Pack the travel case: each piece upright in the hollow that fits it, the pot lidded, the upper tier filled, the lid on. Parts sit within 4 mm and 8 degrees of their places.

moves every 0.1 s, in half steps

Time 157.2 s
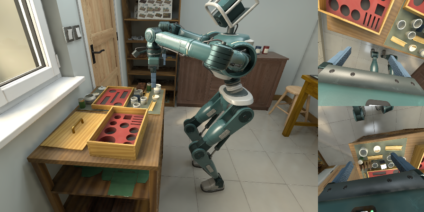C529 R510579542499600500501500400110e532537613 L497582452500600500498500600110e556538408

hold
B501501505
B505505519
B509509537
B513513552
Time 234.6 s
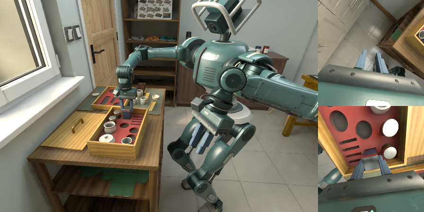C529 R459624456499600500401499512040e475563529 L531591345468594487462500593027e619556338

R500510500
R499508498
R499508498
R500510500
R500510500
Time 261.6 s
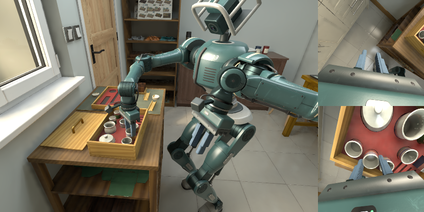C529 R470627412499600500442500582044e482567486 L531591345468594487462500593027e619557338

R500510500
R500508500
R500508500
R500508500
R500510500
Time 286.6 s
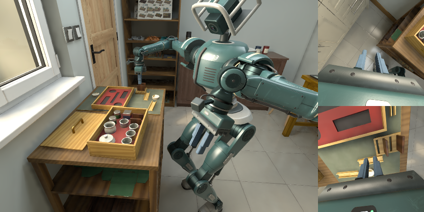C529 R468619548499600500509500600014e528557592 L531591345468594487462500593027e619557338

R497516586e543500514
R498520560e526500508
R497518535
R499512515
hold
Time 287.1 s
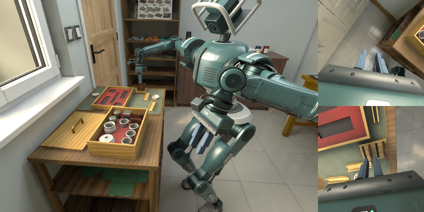C529 R468623560499600500509500600014e535557594 L531591345468594487462500593027e619557338

R500500500
hold
R500502500
R500512500500498500500
R499526498500496500500
R499536498
R500538500
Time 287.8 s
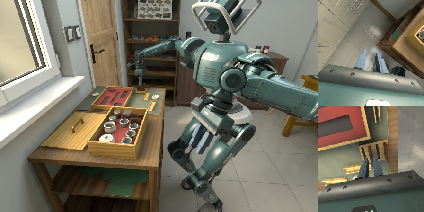C529 R468628560499600500507500600014e533557594 L531591345468594487462500593027e619557338

R501532502
R500522500
R500512500
hold
hold
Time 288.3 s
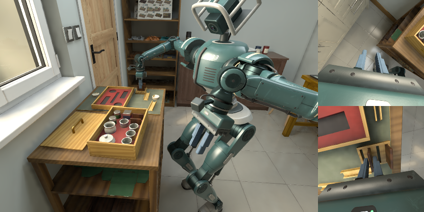C529 R468633560499600500507500600014e532557594 L531591345468594487462500593027e619557338

R500498500500500500486
hold
hold
hold
R500496500
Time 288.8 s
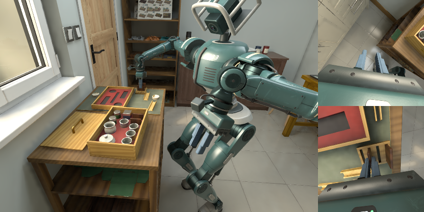C529 R468633560499600500507500600006e532557594 L531591345468594487462500593027e619557338

R500480500
R500466494
R500462477
R503466454
R504468428
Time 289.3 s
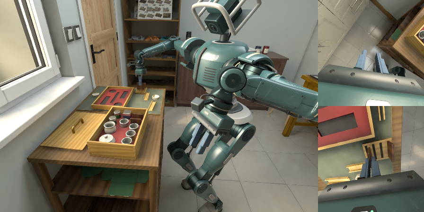C529 R468625555499600500507500600006e532557593 L531591345468594487462500593027e619557338

R504470409
R505474401
R506478398499502498500
R506480396
R506480396
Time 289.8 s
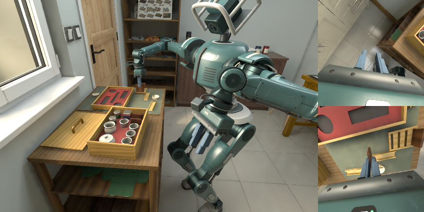C529 R469618528499600500508500600006e516559587 L531591345468594487462500593027e619557338

R506482396500502500500
R506484396e421500445
R506484396e422492436
R503484395498502501500e428496428
R505488394
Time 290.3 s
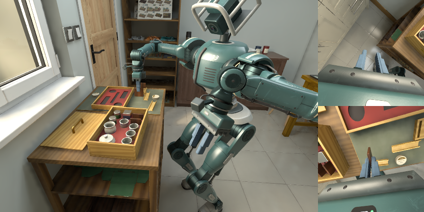C529 R471613499499600500510500600006e494560570 L531590345468594487462500593027e619557338

R506490396
R506490396500502500500
R505490394
R505490394
R505492394e466492404
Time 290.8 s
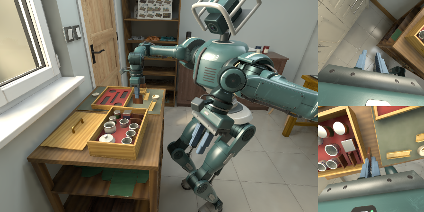C529 R472610469499600500511500599006e479560544 L531591345469594487462501593027e619557338

R504498397498502501500
R504502403
R504508422
R503518444
R503536471
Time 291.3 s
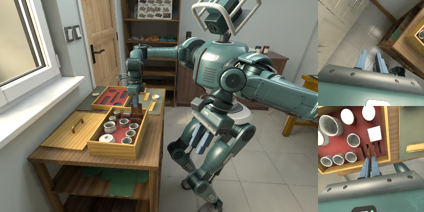C529 R473612446499600500512500599006e475560521 L531591345468594487462500593027e619557338

R501548491
R500546500
R498536501
R500520500
hold
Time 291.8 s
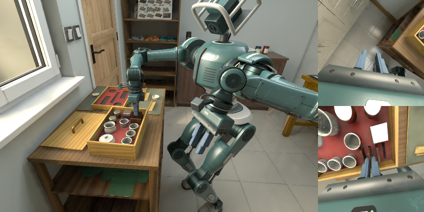C529 R473622445499600500512501599006e475565520 L531591345468594487462500593027e619557338

hold
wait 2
R500502500
R500506500
R500510500
R500510500
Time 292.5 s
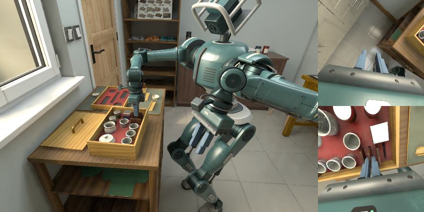C529 R473623445499600500512501599006e475566520 L531591345468594487462500593027e619557338

R500510500
R500510500
R500508500
R500508500
R500510500
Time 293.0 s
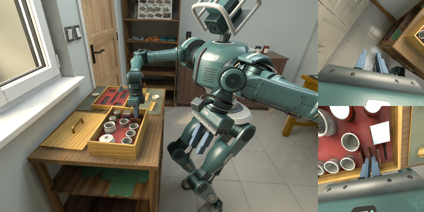C529 R473626445499600500512500599006e475567520 L531591345468594487462500593027e619557338

R500510500
R500510500
R500510500
R500510500
R500508500
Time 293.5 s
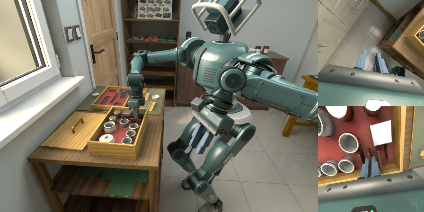C529 R473629445499600500512500599006e475569520 L531591345468594487462500593027e619557338

hold
R500502500
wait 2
R500502500500500500510
R500502500500500500505
hold
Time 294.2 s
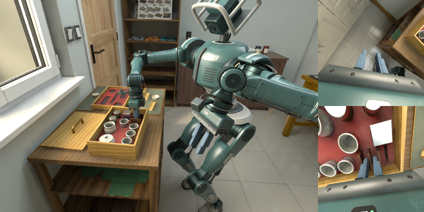C529 R473630445499600500512500599015e475569520 L531591345468594487462500593027e619557338

hold
R500496500
R500482500
R500464500
R500444500
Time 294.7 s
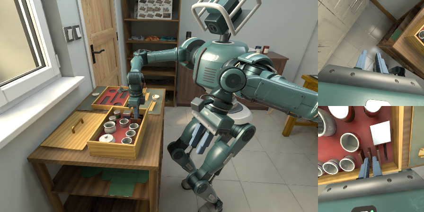C529 R473626445499600500512501599011e475567520 L531591345468594487462500593027e619557338

R500430500
R498426501
R498432501
R499448498
R499468498
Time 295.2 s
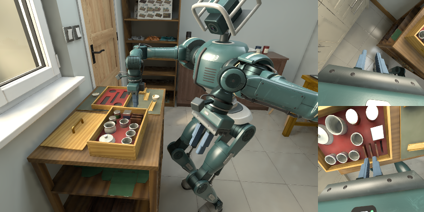C529 R473608445499600499512501599011e475559520 L531591345468594487462500593027e619557338

R500484500
R500496500
hold
hold
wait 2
B500500495
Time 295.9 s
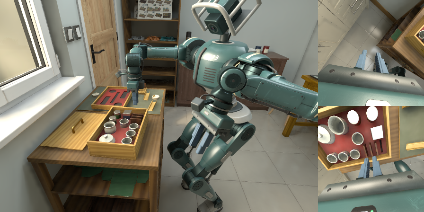C529 R473606445499600500512501599011e475558520 L531591345468594487462500593027e619557338

B500500483
B501500466
B501499451
B501499441
B501499435
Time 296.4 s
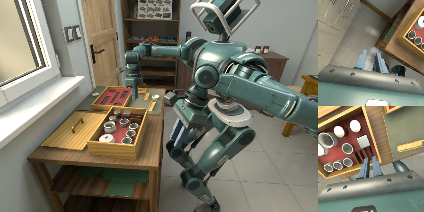C529 R470606461499600500526501597011e482558535 L513591355467594491476500597027e599557335

B501499434
B501499439
B501500448
B501500460
B500500475
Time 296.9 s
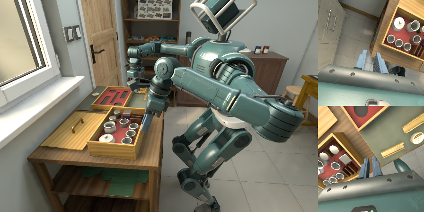C529 R470606486499600500546501589011e498558556 L489591373466594499497500600027e570557335

hold
hold
hold
hold
hold
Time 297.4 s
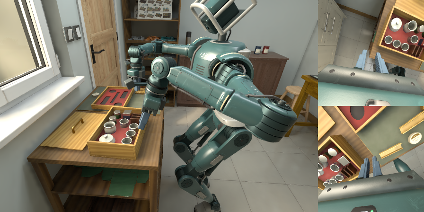C529 R471606487499600500547501588011e499558557 L488591374466594499499500600027e568557336

hold
R500504519
R500508542500498500500
R499512568500496500500
R498512585500492500503
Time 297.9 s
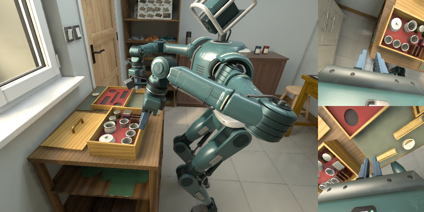C529 R471608499499600500545501589012e503559564 L488591374466594499499500600027e568557336

R499512598500488500500
R498514603500484500500
R499514604500482500500
R499512604502482499500
R497512605502484499500
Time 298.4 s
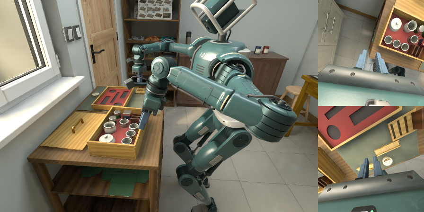C529 R470611527499600500531500595014e517561583 L488591374466594499499500600027e568557336

R497514605500484500500
R499514604500482500500
R498514603500482500500
R496516603502484499500
R498520603502484499500
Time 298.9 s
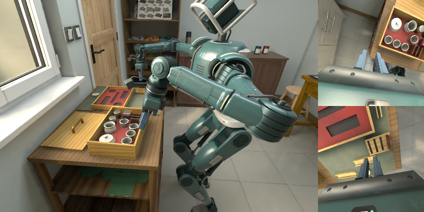C529 R470616556499600500516500599014e533562595 L488591374466594499499500600027e568557336

R498524596500486500500e540494522
R498526584500492500500
R497526558500496500500
R499526532
R500516513
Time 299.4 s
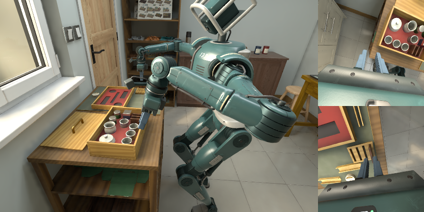C529 R469622573499600500510500600014e540562599 L488590374466594499499500600027e568557336

hold
hold
hold
hold
R498512501
R498526501
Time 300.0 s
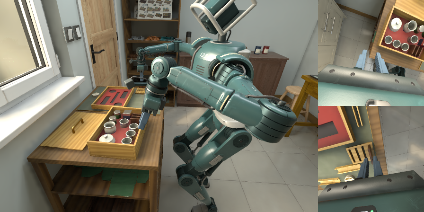C529 R469624573499600500510500600014e540563599 L488591374466594499499500600027e568557336

R497536499500498500500
R499540498
R500532500
R500524500
R500512500
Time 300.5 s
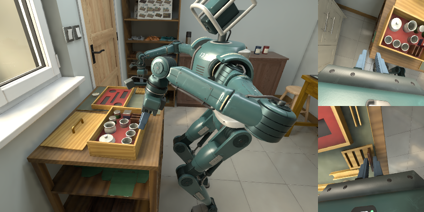C529 R469633573499600500509500600014e539565598 L488591374466594499499500600027e568557336

hold
hold
R500500500500500500486
hold
hold
hold
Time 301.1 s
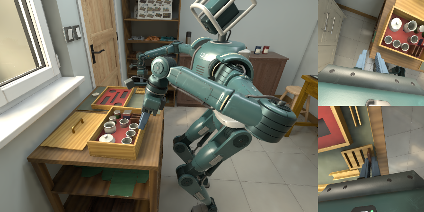C529 R469633573499600500509500600006e539565598 L488591374466594499499500600027e568557336

R500496500
R500482500
R501466496
R501462478
R502464457
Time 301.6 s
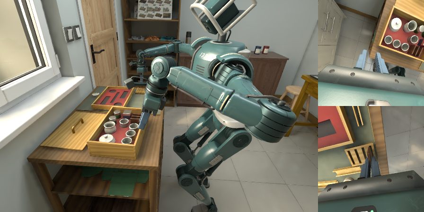C529 R469627571499600500509500600006e539564598 L488590374466594499499500600027e568557336

R503468431
R505470411
R505474401500502500500
R506478398
R506480398e448490467
